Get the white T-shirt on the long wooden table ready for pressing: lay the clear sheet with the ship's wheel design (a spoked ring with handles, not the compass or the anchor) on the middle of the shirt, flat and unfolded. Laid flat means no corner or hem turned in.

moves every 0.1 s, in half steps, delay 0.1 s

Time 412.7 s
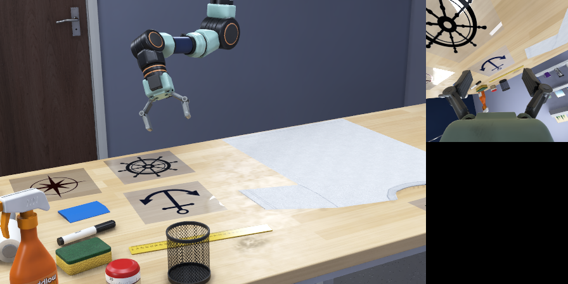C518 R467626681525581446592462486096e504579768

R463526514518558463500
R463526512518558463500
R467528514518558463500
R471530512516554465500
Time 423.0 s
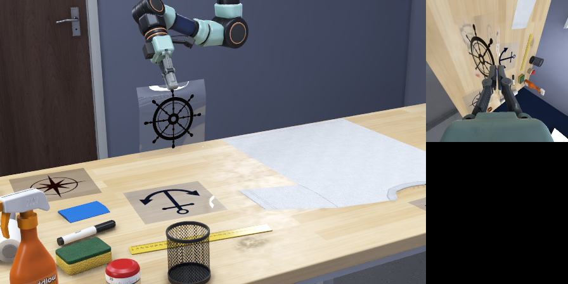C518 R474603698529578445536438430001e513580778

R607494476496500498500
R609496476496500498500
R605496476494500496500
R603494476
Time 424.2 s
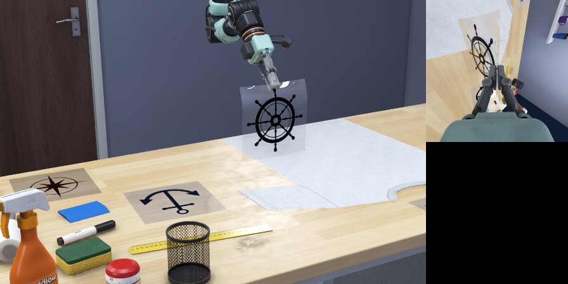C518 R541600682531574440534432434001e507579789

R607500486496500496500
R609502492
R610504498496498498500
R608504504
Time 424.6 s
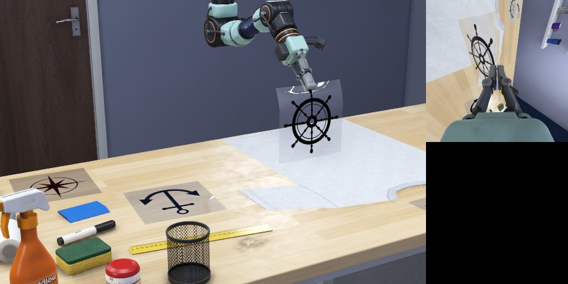C518 R564600679532572438532430436001e508580779

R607510514498500498500
R603514520498500498500
R581522528
R560530537
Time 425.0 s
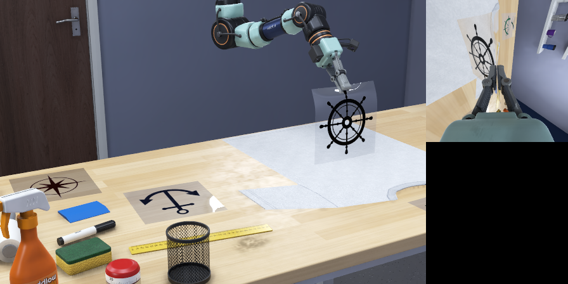C518 R589603683532570436532428438001e516579770

R537542548
R521552557
R503560562
R489562563
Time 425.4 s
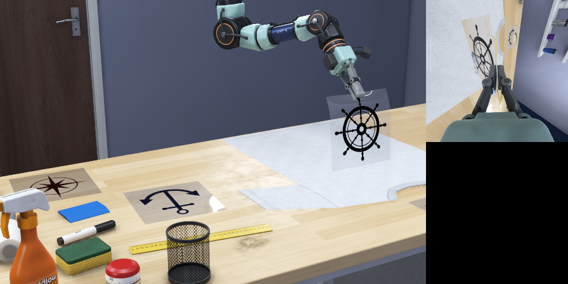C518 R596612693533570436532428438001e513580774

R479560561
R473556557
R473556551
R471558549
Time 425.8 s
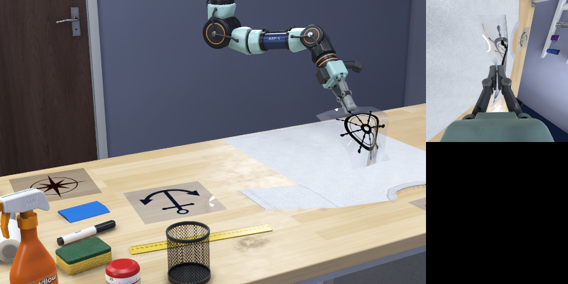C518 R592625706533570436532428438001e504579779

R476558545
R480558541
R482560537
R484556531
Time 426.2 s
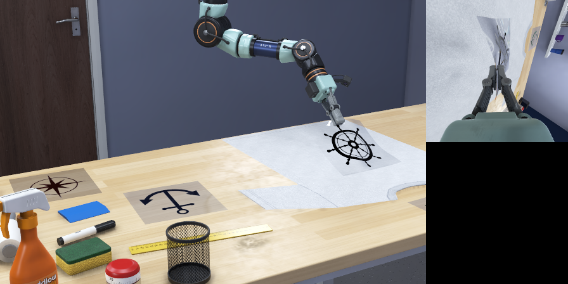C518 R587636714533569436532428438001e499579780

R486556527
R489552523
R491544516
R495536510
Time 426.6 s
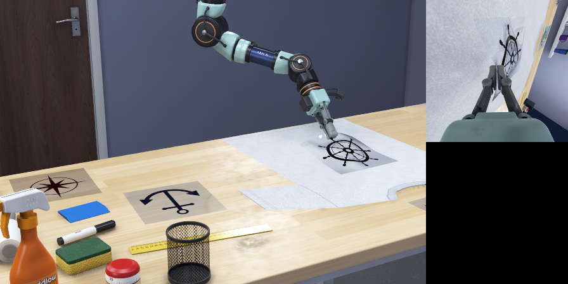C518 R584648720533569436532428438001e497579780

R498520506
hold
hold
hold
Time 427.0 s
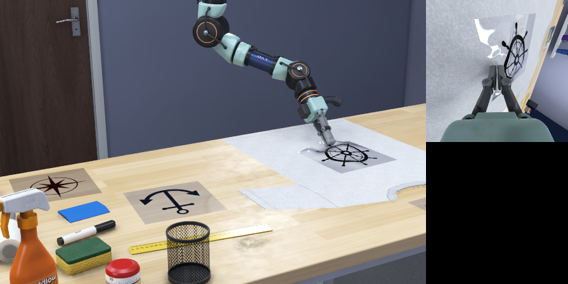C518 R583652722533570436532428438001e498579779

R500494500500500500513
R498490504
R491492518
R484496531
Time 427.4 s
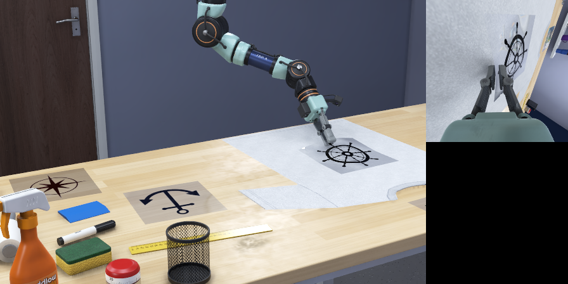C518 R583651722533570436532428438012e497579779

R475488547
R471474556500498500528
R469452562504492502500
R471432562508484504540
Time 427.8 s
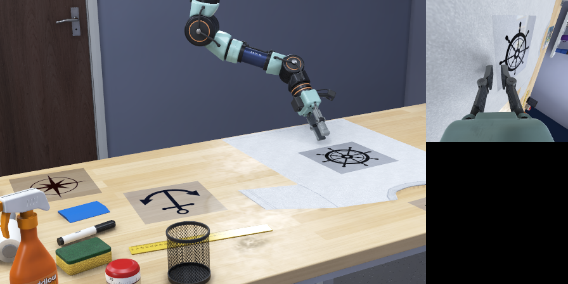C518 R577647733534570437533428438025e486576778

R473416557512478509539
R477410547512476509540
R484406539512478509538
R486412533510480507500
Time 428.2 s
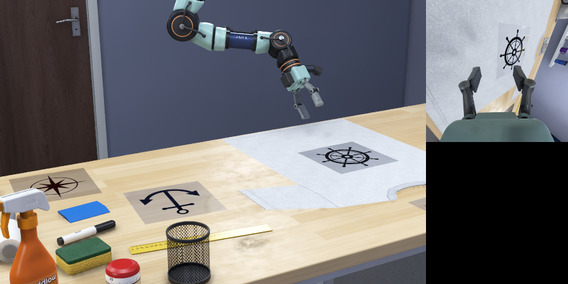C518 R572631743538576447544434439072e475573776

R491424526508482506500
R491444518506486504500
R498466508504492502500
hold
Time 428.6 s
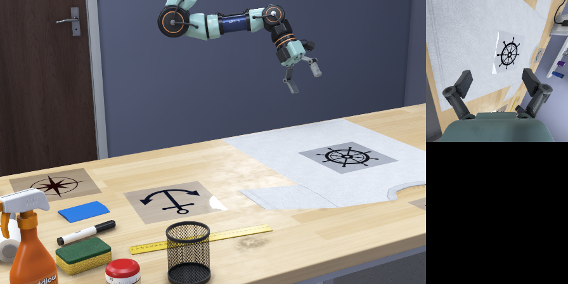C518 R570615749541580456555440441096e469570777

hold
hold
hold
hold
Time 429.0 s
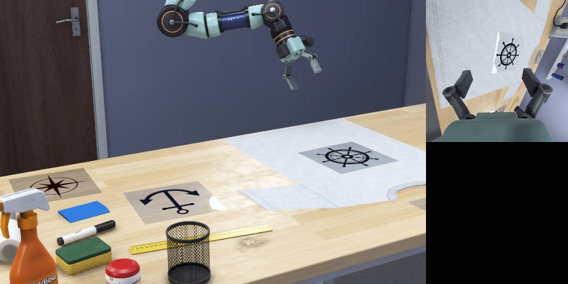C518 R570614749541581457555441441096e469570777

hold
hold
hold
hold
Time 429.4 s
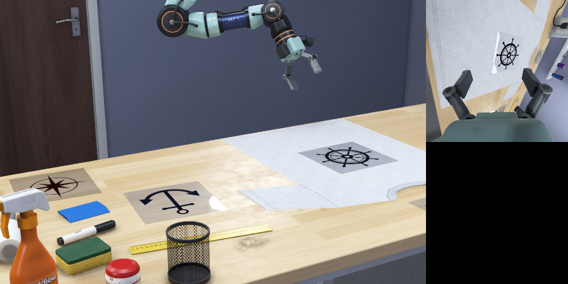C518 R570614749541581457555441441096e469570777

hold
hold
hold
hold
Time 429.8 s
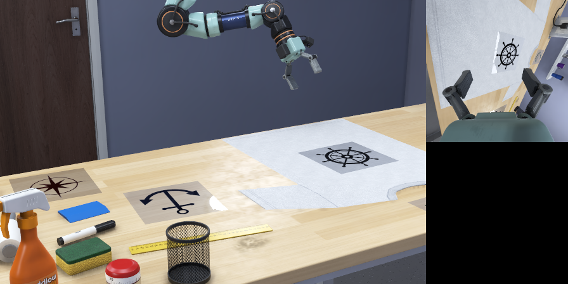C518 R570614749541581457555441441096e469570777

done
